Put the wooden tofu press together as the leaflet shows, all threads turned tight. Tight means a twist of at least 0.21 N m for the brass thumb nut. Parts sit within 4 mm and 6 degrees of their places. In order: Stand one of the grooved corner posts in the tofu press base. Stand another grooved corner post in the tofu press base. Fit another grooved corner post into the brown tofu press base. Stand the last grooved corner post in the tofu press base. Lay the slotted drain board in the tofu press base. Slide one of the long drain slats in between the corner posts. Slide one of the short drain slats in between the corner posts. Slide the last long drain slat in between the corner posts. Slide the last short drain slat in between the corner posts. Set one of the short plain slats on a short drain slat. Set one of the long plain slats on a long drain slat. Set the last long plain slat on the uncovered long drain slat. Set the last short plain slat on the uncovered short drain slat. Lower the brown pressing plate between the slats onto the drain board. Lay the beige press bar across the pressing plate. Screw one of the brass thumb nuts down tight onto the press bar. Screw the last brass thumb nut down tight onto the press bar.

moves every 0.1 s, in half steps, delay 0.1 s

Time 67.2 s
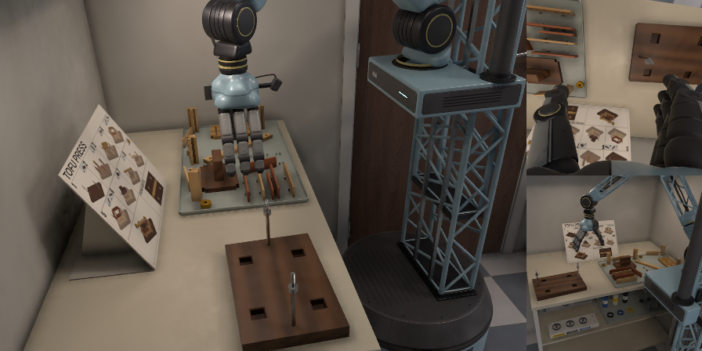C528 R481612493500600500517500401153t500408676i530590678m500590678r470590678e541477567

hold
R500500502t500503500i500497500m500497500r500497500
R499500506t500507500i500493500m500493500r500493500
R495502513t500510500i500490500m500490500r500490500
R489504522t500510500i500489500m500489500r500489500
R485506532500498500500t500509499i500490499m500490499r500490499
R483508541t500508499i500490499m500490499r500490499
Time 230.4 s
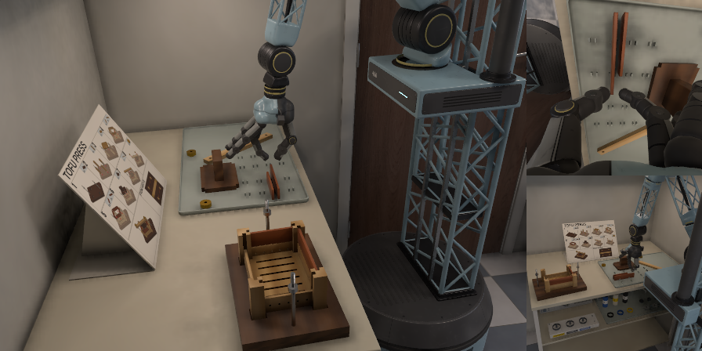C528 R500651562492600499401492488015t500481675i530625657m500518678r470622659e543473574

R500500500
hold
hold
R500500500
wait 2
R500510500
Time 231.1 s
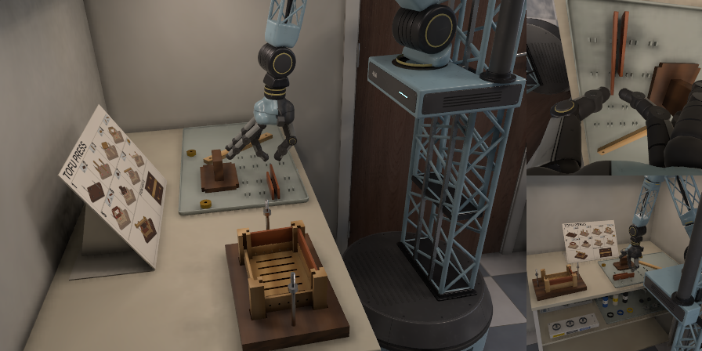C528 R500651562492600499401492488015t500481675i530625657m500518678r470622659e543473574

R500522500
R498536500
R500544500
R500540500
R500528500
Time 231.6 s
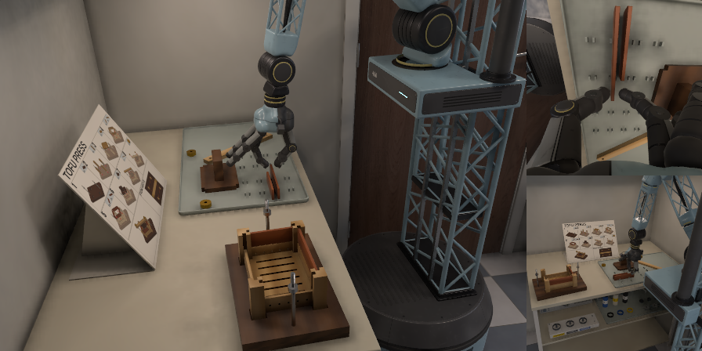C528 R500659562492600499401492488015t500481675i530625657m500518678r470622659e536479571

R500514500
hold
hold
hold
R500500500t500502501m500496500r500503498
R500502500t500504501m500495500
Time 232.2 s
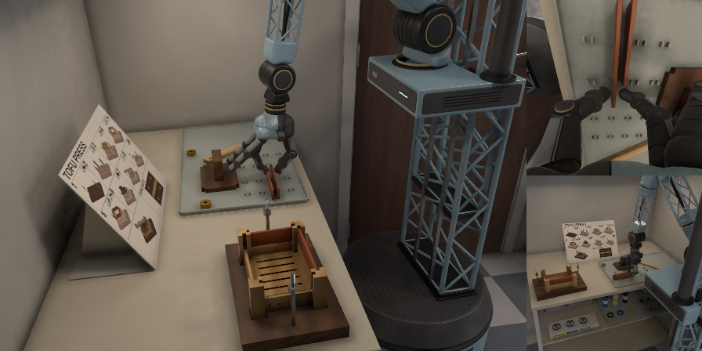C528 R500662562492600499401492488014t500481675i530625657m500518678r470622659e534481571

Rm500495500
Rt500505500m500494500
Rt500506500m500495500
Rt500503500m500498500
Rt500510495i500497502m500485492r500497503
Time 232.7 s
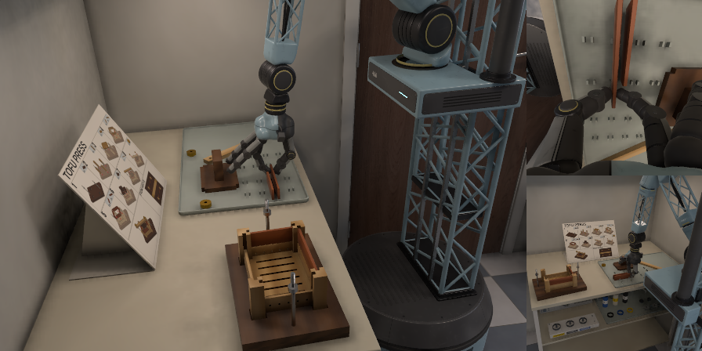C528 R500662562492600499401492488004t500485677i530625657m500512679r470624657e534481570

Rt500519490i500494505m500469483r500493506
Rt500527484i500493506m500459473r500493506
Rt500526486i500492506m500461475r500492506
R500498500i500492506m500460475r500492506
R500490500i500492506r500492506
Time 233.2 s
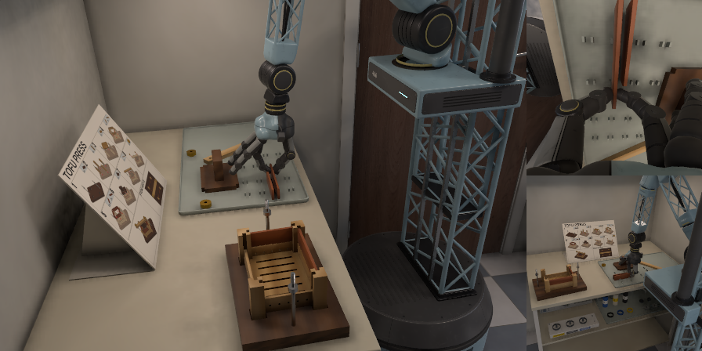C528 R500662562492600499401492488000t500488675i530616664m500511677r470616664e534481570

R500478500i500492505r500492505
R500460500i500492505r500492505
R500448500i500492505r500492505
R498444491i500492505r500492505
R494448478i500492505r500492504
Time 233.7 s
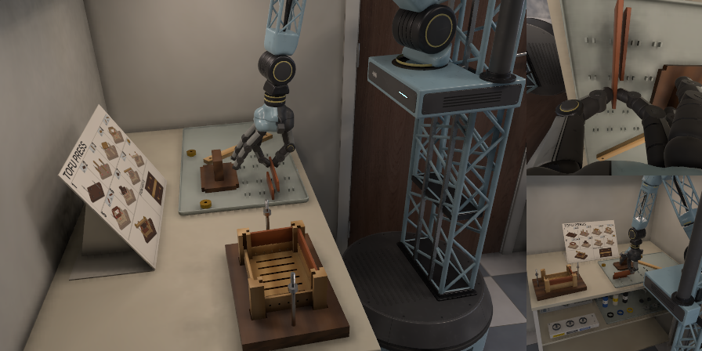C528 R500653562492600499401492488000t500488675i530605671m500511677r470605672e543473573

R486454450500502498500
R480460424
R475468407500502500500i500499500r500496501
R474472400500504500500
R475476398500504500500
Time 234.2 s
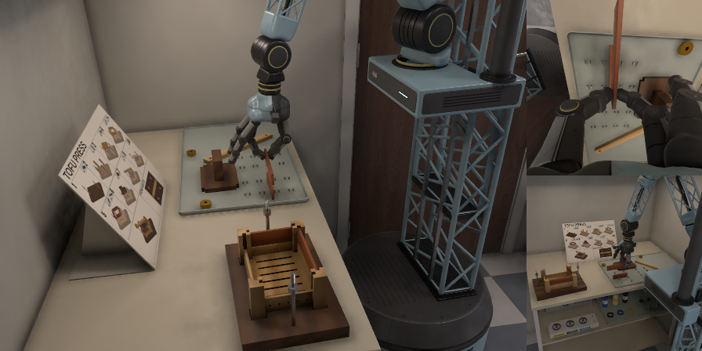C528 R495642544492600499401492489000t500488675i530598676m500511677r470596676e551470564

R473478398i500498500
R475478398498502500500
R475480396498502500500i500497501
R477482397500502502500
R480482395
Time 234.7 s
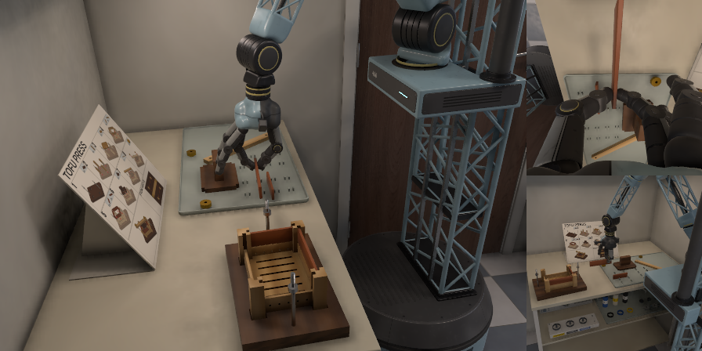C528 R488636517493600500401493492000t500488675i530595676m500511677r470594676e553475551

R482484396
R484484396498498500500
R486488395498496500500
R490490394498494502500
R494492394500494502500
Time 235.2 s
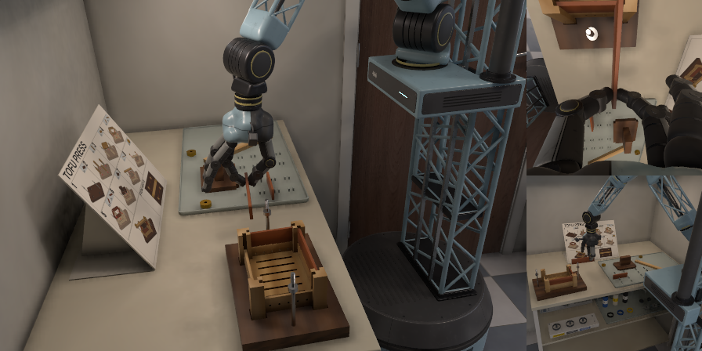C528 R484632488493600500401493491000t500488675i530594676m500511677r470594676e554482538

R497494393500494500500
R499498391498494500500
R500504396498494502500
R503506409498494502500
R506510426
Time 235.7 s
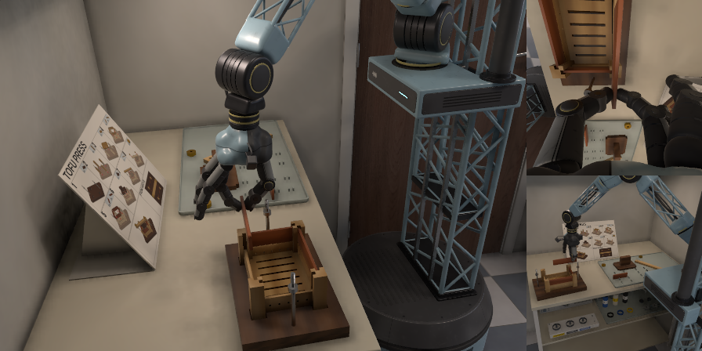C528 R483632460493600499401492485000t500488675i530594676m500511677r470594676e553493525

R502510451498496500500
R502510474
R500506490
R500504498500500502500
R500502500
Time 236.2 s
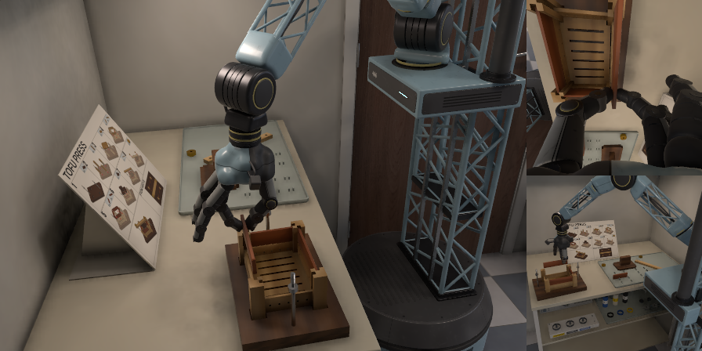C528 R484634451493600499402493483000t500488675i530594676m500511677r470594676e553498521

hold
hold
hold
hold
R502504502498500502500
R502510502497502503500
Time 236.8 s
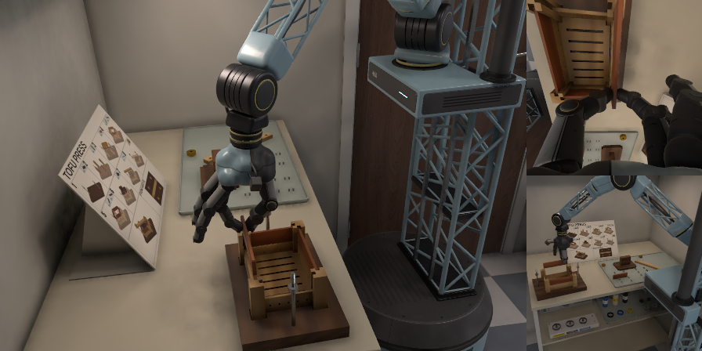C528 R484635451492600498402491483000t500488675i530594676m500511677r470594676e553497521

R503514503497502503500
R502514500
R502514502500500502500
R500514502
R500522500
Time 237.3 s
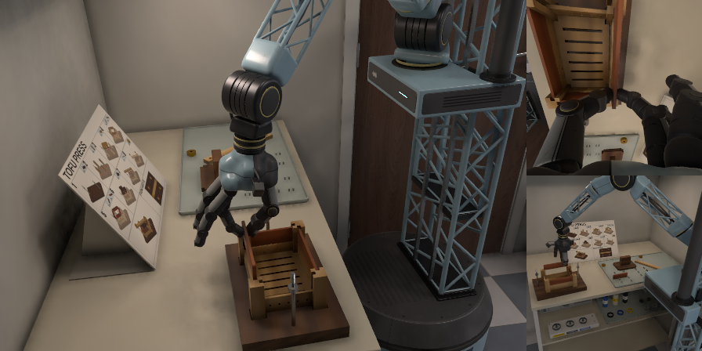C528 R484639451489599497402489484000t500488675i530594676m500511677r470594676e553498520

R500532500
R500538500
R502534500
R500524500
R500516502
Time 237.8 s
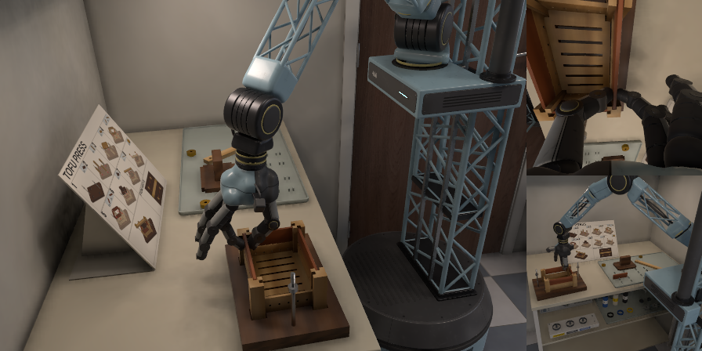C528 R484647451490599497402489484000t500488675i530594676m500511677r470594676e551503517

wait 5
Rt500519490m500468482
R500498500t500507497m500488495
Rt500499500m500500501
Rm500501500
hold
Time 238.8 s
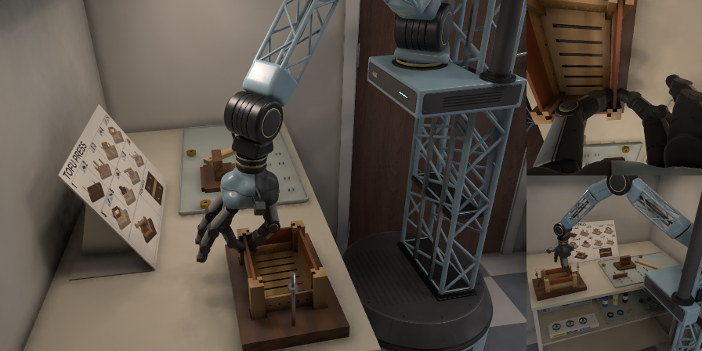C528 R484648451489599497402489484004t500486676i530594676m500513679r470594676e551503517

Rt500500499m500500499
Rt500497500i500504498m500502499r500504498
Rt500494500i500513494m500505499r500512494
Rt500493500i500517491r500516491
Rt500496500i500516490m500503500r500521488
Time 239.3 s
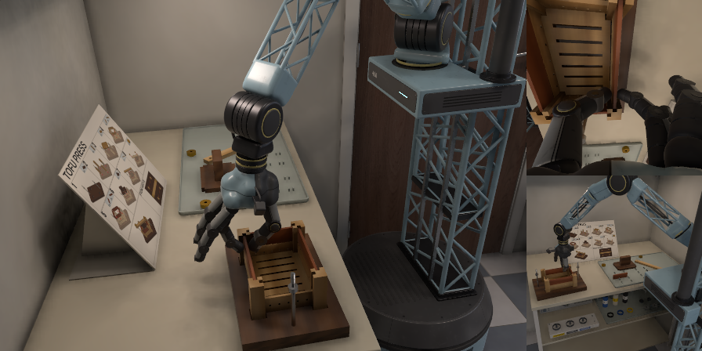C528 R484648451489599497402489484013t500481675i530605671m500517677r470604671e551503517

Ri500516489m500501501r500515491
R500490500t500500501i500514490r500511492
R499478504i500510492r500507494
R497460516r500506495
R490450535t500501500i500503497
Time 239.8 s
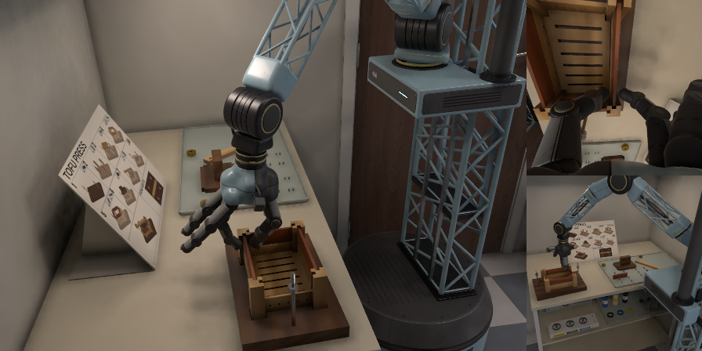C528 R484643452489599497402489484016t500479676i530621660m500518678r470623659e552500519

R481450559i500505496
R478460583500502498500i500503497
R483474599i500503497
R494484605
R506496606
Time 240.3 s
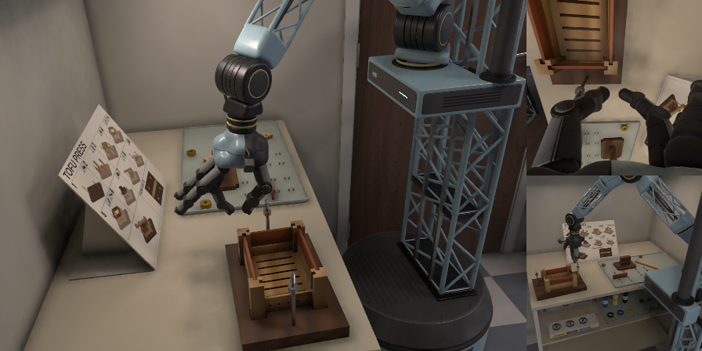C528 R480634474490599497402489485015t500480676i530624657m500518678r470624657e551488533

R514506605502502498500
R523514603503502497500
R527518600
R531520601
R533520601502502498500
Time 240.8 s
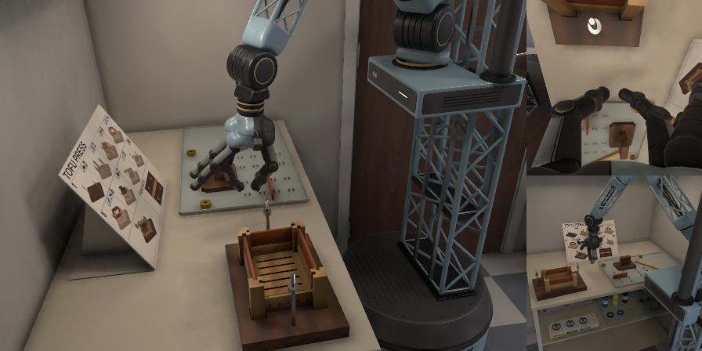C528 R486638501491600497402491485015t500480676i530625657m500518678r470624657e552479546

R534522599
R532522597
R534524597500502498500
R532526597
R529528584502502498500
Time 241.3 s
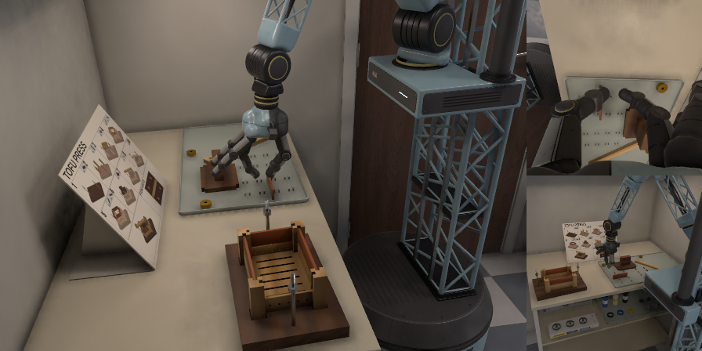C528 R495644527492600498401491487015t500480676i530625657m500518678r470624657e550474556

R523530564
R514526538
R506520520
R503512507
hold
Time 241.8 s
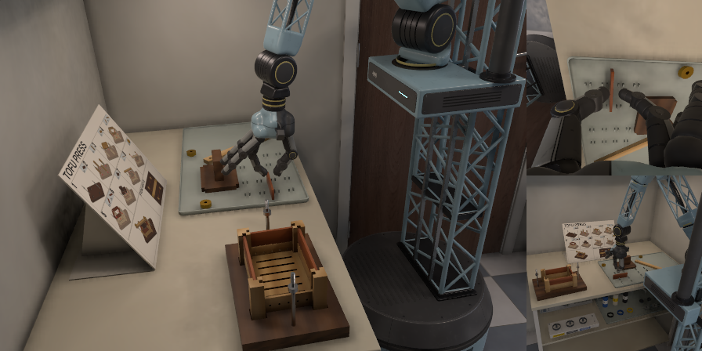C528 R499650537492600499401492487015t500480676i530625657m500518678r470624657e547475559

R500502500
hold
hold
hold
hold
R500510498
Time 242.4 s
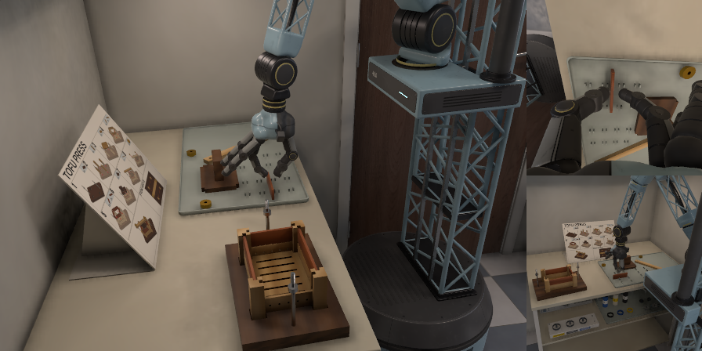C528 R499651537492600499401492487015t500480676i530625657m500518678r470624657e547476558

R500522498
R500536498
R500544500
R500538500
R500528500
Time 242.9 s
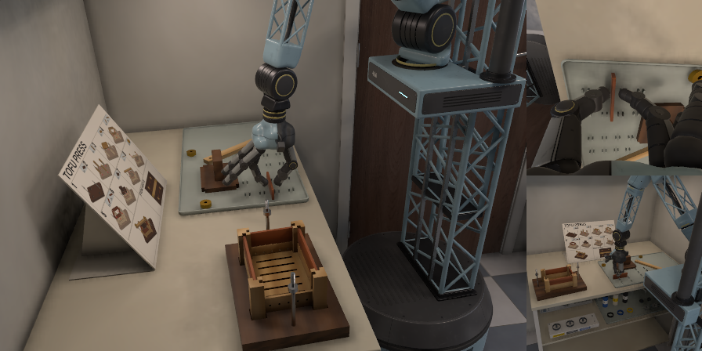C528 R499659537492600499401492487015t500480676i530625657m500518678r470624657e541482554

hold
R502504500
hold
hold
R500502502t500502500m500498500
Rt500506500m500495500
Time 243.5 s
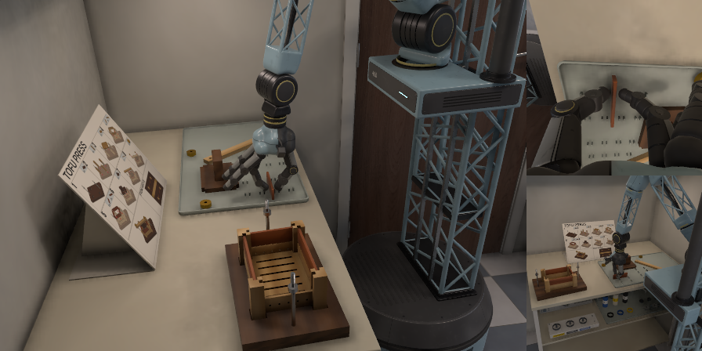C528 R499661537492600499401492487015t500480676i530625657m500518678r470624657e540483554

R500502500m500495500
Rt500506500m500495500
Rt500506500m500494500
Rt500501499m500498499
Rt500507497i500497503m500488495r500498501
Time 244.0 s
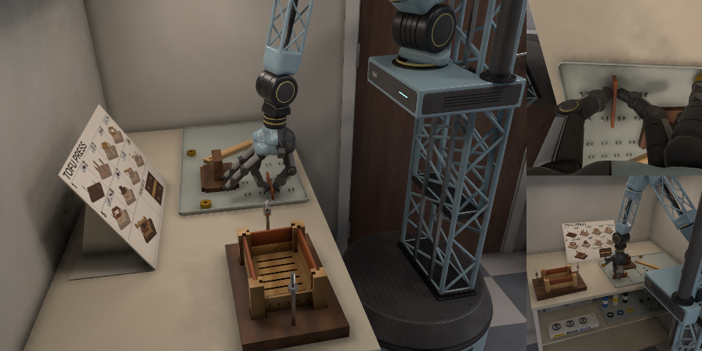C528 R499662537492600499401492487004t500486677i530625657m500513679r470624657e540483554

Rt500513493i500493506m500478488r500495504
Rt500519491m500472485r500492506
Rt500518491i500492506r500492506
R500498500i500492506m500473486r500492506
R500488500i500492506r500492505
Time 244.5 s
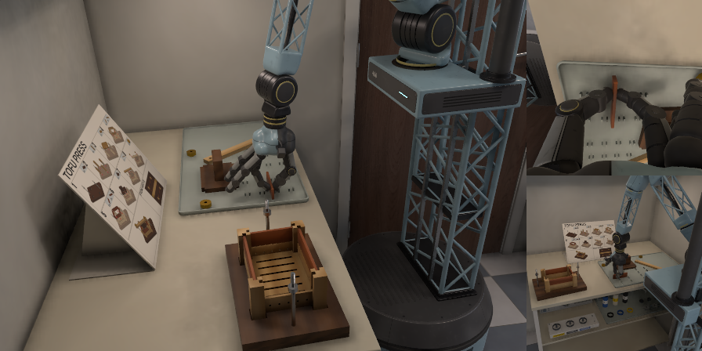C528 R499662537492600499401492487001t500487675i530616664m500511677r470616664e540483554

R500476500i500492505r500492505
R501456494500498500500i500492505r500492505
R501438484500494498500i500492505r500492505
R505428460500484500500i500492505r500492505
R508428436500474500500i500492504r500492504
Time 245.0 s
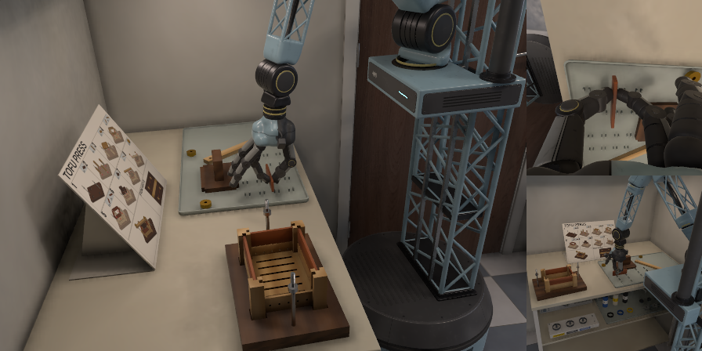C528 R499651534492600499402492484001t500487675i530605672m500511677r470604671e548475557

R510438416500466500500i500495502r500491504
R510446408500464500500
R512452406500462498500i500496502
R512454404500462498500
R511456402500460500500
